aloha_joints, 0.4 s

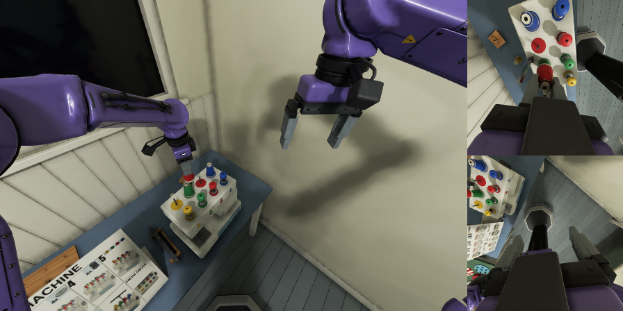R joints 152 41 68 99 7 -133 104, 387 -169 1321, 0 0 -100, 0 -100 0, 94. L joints 154 -2 13 95 14 -69 -31, 514 156 1105, 0 0 -100, -90 -43 0, 28. Torso joints 799. Base. Camera 131 -3 1521, 73 -2 -68, -3 -100 0
[2.682, -0.033, 0.224, 1.664, 0.248, -1.206, -0.535, 0.30, 2.657, 0.720, 1.192, 1.720, 0.122, -2.330, 1.818, 1.00, 0.799, 0.000, 0.000, 0.000]

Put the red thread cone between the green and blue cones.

[2.485, -0.075, 0.243, 1.466, 0.231, -1.200, -0.564, 0.00, 2.662, 0.723, 1.192, 1.726, 0.124, -2.329, 1.821, 1.00, 0.799, 0.000, 0.000, 0.000]
